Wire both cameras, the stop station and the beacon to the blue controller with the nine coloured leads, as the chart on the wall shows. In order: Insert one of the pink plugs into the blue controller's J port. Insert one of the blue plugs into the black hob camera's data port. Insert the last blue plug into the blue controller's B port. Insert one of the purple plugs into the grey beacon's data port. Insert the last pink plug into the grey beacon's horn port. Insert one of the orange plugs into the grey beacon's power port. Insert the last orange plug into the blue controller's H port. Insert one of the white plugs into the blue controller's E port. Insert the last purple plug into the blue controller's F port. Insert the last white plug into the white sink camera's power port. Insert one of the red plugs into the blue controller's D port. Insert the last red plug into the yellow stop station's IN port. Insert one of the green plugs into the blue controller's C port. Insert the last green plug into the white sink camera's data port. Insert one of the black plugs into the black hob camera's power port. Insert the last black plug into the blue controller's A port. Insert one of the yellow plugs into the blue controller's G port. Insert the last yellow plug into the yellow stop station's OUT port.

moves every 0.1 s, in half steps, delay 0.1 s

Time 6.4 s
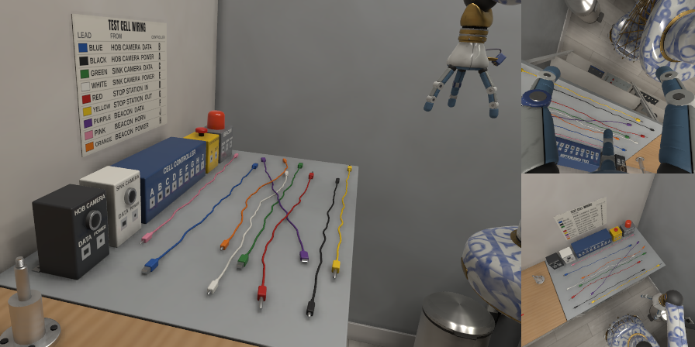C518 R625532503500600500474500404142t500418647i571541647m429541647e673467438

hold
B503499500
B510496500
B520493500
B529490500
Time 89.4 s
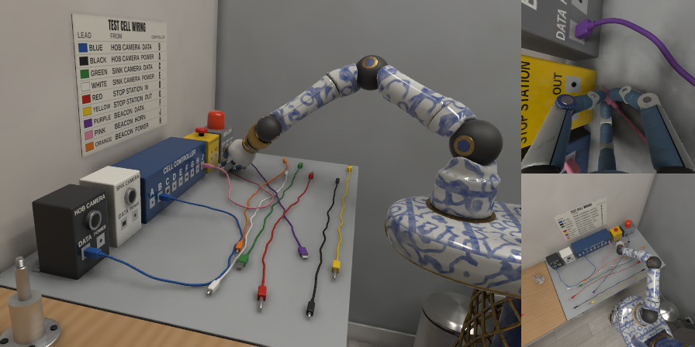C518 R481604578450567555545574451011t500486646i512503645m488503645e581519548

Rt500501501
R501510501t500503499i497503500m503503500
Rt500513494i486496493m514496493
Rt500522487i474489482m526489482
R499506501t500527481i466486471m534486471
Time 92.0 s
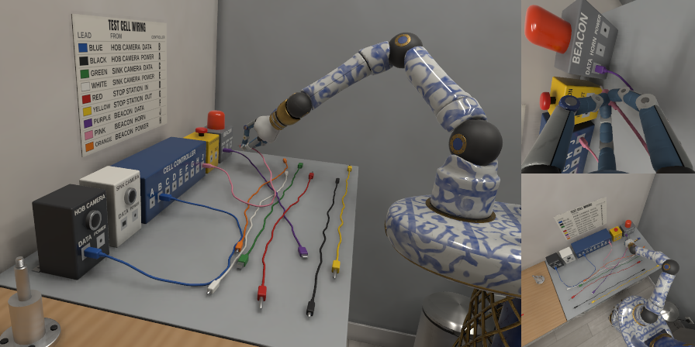C518 R498586589437563545552577464002t500495642i510502644m489502644e606502553

R509514584504458510500
R485522573502466509500
R477528558503476506500t500513492i464488468m537488467
R473528541501484504500
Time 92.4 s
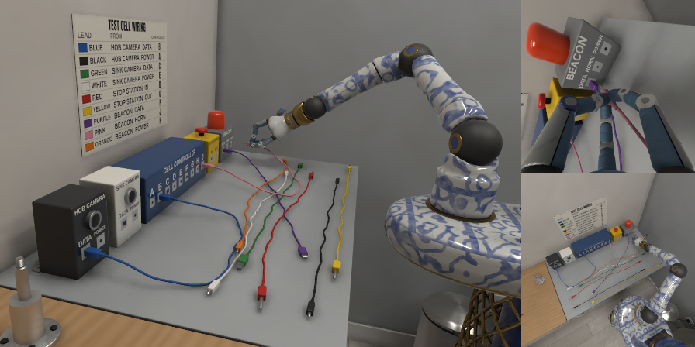C518 R502588605423558526555581481002t500495642i510502644m489502644e614510561

R475526529500492503500
R485516513
Rt500512493i463488467
R500500500
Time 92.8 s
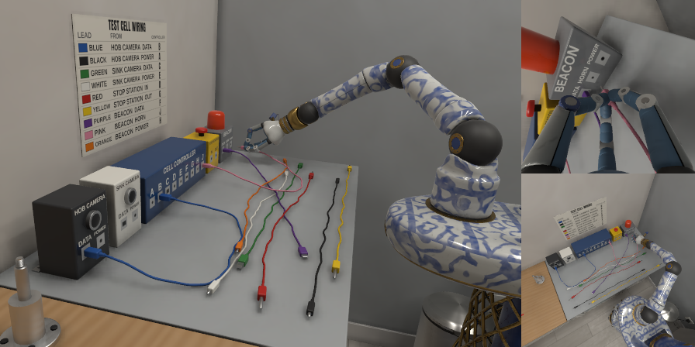C518 R497593611420557520555582486002t500495642i510502644m489502644e608518563

hold
R497500500
R487502501501498501500
R476504500t500511494
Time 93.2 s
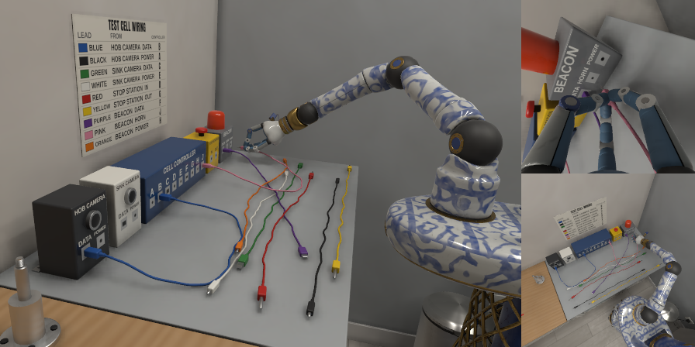C518 R497593612420556520555583486002t500494642i510502644m489502644e607519564

R469504501
R469502499i463488466m538489466
R476500500
R483500502t500510494i464489468m537489468
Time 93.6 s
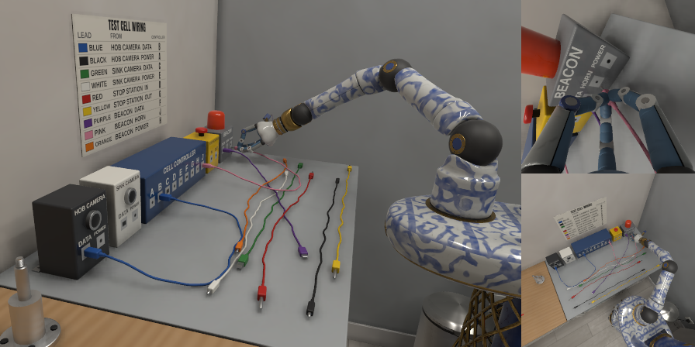C518 R491594612419556519554583487002t500494643i510502644m489502644e602520562

R486500502
R489500502t500509495i464489469m537490468
R490498504
R491500502
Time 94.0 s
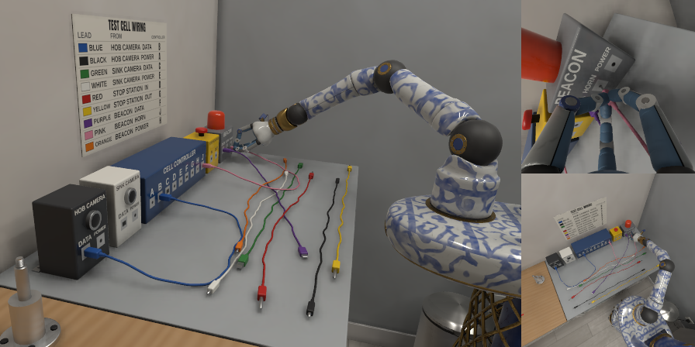C518 R488594612419556520554583487002t500494643i510502644m489502644e599521561

R493502501t500508496i464489468
hold
hold
R493500501t500507496
R489500502
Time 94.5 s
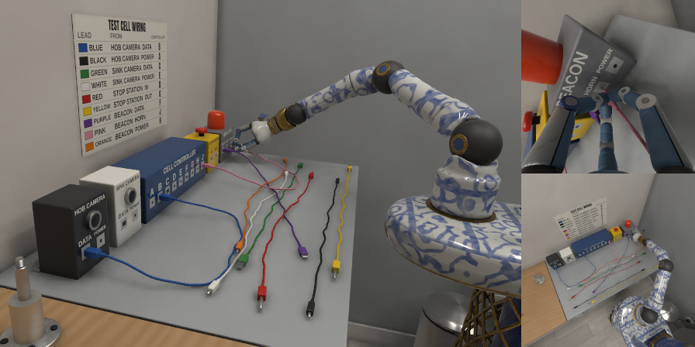C518 R487594612419556520554583487002t500494643i510502644m489502644e598522561

R487502504
R489500502t500506497i464490468
R487500504m537490467
R487500504i463489467
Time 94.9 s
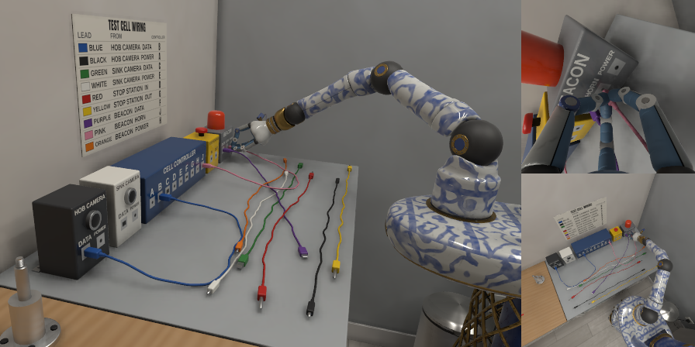C518 R486594613419556520554583487002t500494643i510503644m489503644e596522560

R484502504m538489466
R484506504
R483506502t500519485i469485473m532484473
R486504502
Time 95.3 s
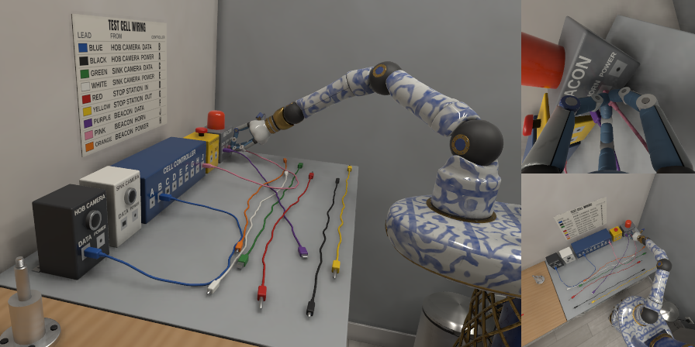C518 R485594613419556520554583487002t500495642i510503644m489503644e595523560

Rt500519486
Rt500517488
Ri468485473m533485473
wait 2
R496504501
R500502500t500512492i475488481m527488481
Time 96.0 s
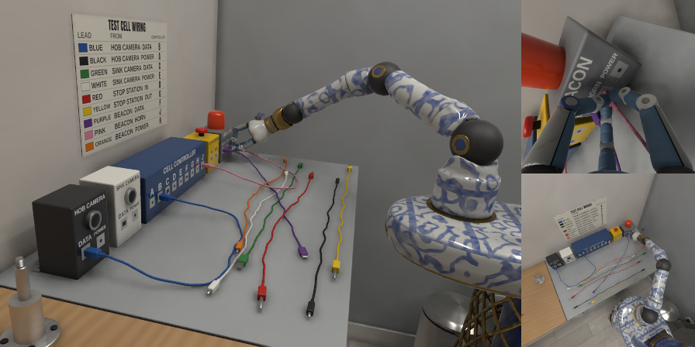C518 R484594613419556520554583487001t500496641i510503644m489503644e595523560

R501502499t500505497i490496495m510496495
Rt500500499i500501500m500501500
Rt500499500i501501500m499501500
hold
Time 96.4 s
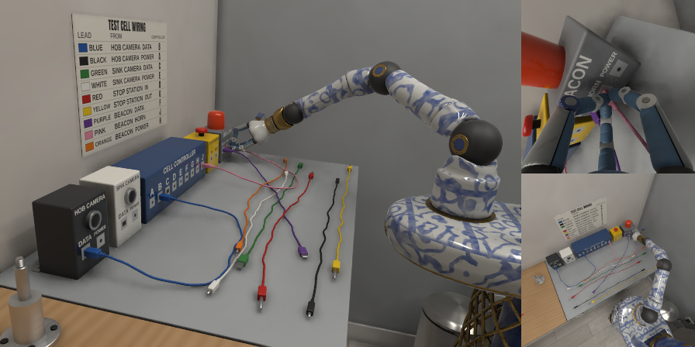C518 R485594613419556520554583487006t500494642i512504644m487504644e595522560

R499500501
Rt500500499
R503496500
R509490498t500499499i500501499m499501499
R519482497t500491502i505505501m495505500
R527476494t500488504i507507501m494507501
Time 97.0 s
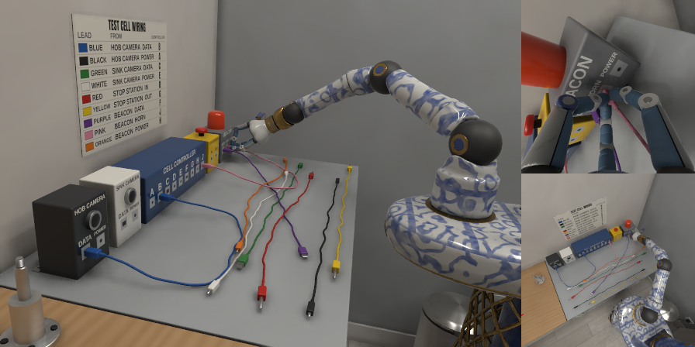C518 R486593613419556520554583487008t500493641i513504644m486504644e597520560

R531476493t500488504i506507502m495506502
R530478491t500492503i503504502m498503502
R520486495
hold
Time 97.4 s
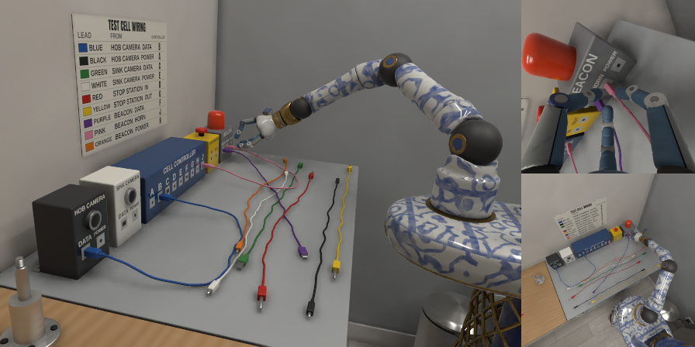C518 R492588611419556520554583487027t500480645i519511646m481511646e604515560

Rt500499501
Rt500499501
R503498500t500496501i503501500m497502500
R520490498500508500500t500494500i505503500m495504500
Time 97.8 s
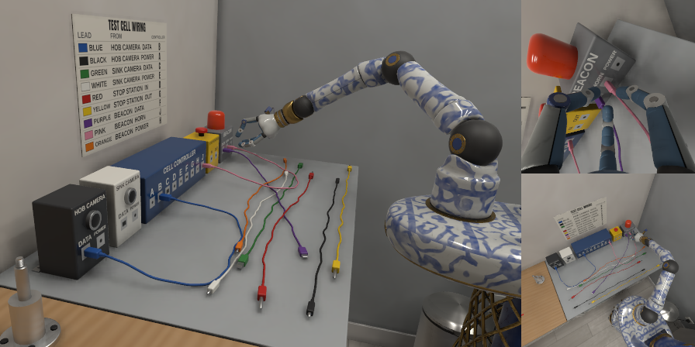C518 R492588611419556520554583487028t500478647i519511647m481510646e604515560

R540482499499520499500
R552484498497532497500
R555492496497540497500i502501500
R555498496497546494500m499500500
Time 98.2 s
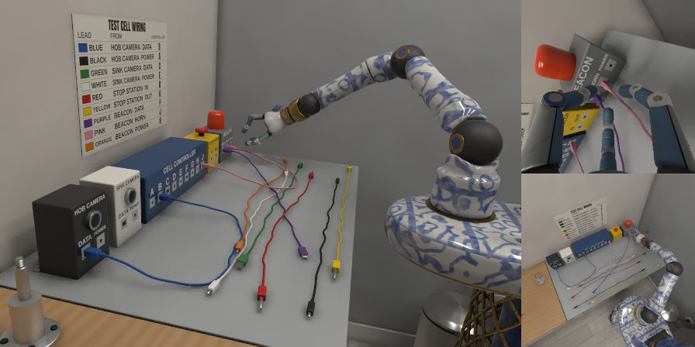C518 R501585611425557533552582477039t500473646i524514647m476514646e614508560

R554500497496552493500
R550506498496554493500
R551508500497554494500
R552508501496554496500
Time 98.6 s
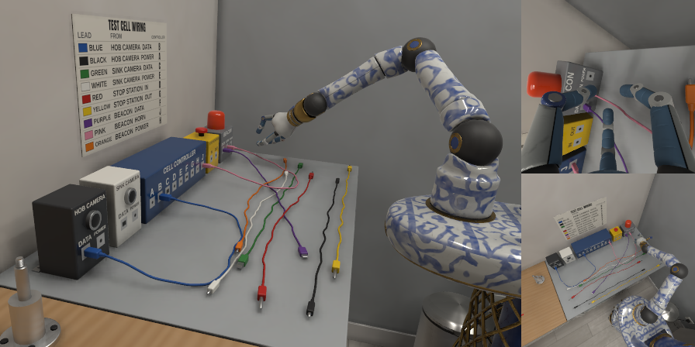C518 R513585611444560557542580456040t500473646i524514647m476514646e614503557

R551508500495554494500
R548510499495554494500
R547512501493552495500
R545520502494548497500
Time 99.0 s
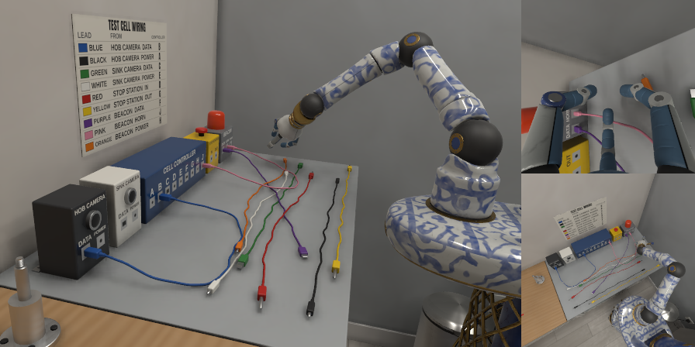C518 R525587612471564571523577440040t500472646i524514647m476514646e609501554

R540526502496542498500
R531532501497530497500
R523534501497520497500
R511524501499512499500
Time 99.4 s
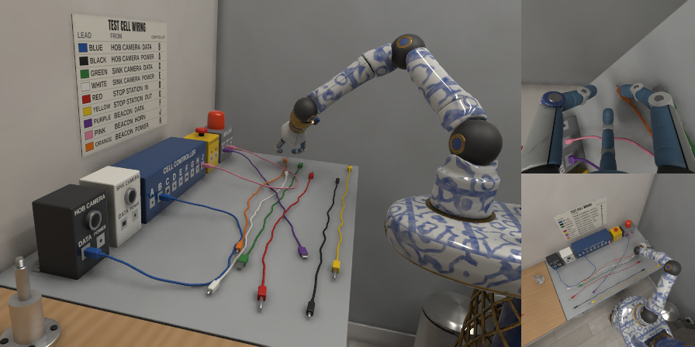C518 R533592612489566574509575434040t500472646i524514647m476514646e605503554

hold
hold
hold
R490514504500506500500t500502500i497498500m502499500
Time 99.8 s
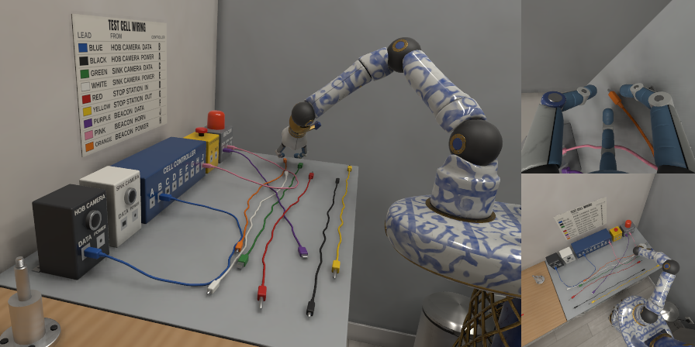C518 R535595612494567574506574433040t500472646i524514647m476514646e603505555

R481526509500510500500t500505500i496497500m504498500
R484528509500508500500i496497500
R493524504t500505500i495497500m504498500
R499520501m504498500
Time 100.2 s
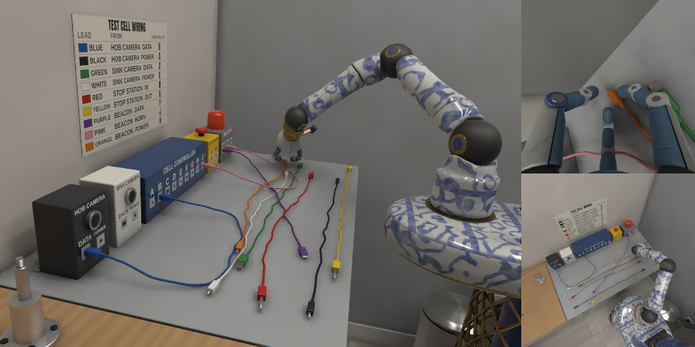C518 R532600614498567574502574433033t500476646i521512647m478513646e599510556

R499516499t500504499i495497498m505497498
R501510499t500512495i485492492m514492493
Rt500518491i478489487m522489488
R500504500t500523487i472486480m527486481
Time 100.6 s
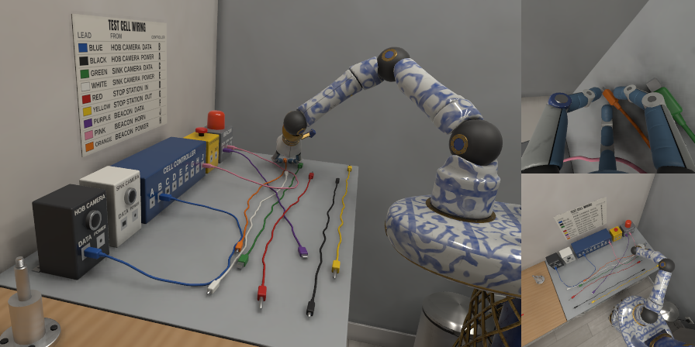C518 R532603614498567574502574433012t500485644i512506643m487506643e598512556

R500502500t500517489i474488481m526488481
R500502500t500507497i480493488m520493488
Rt500503499i483495491m516496491
R500502500t500510494i474490481m525490482
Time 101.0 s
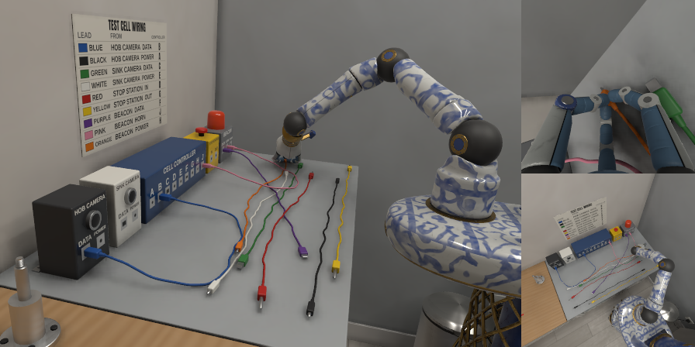C518 R532604614498567574502574433004t500494640i511502642m489502642e598513556

R501504501t500512492i472489478m527489479
Ri473489479m527490480
R500506500t500511493i474490480m526491481
Rm526491482
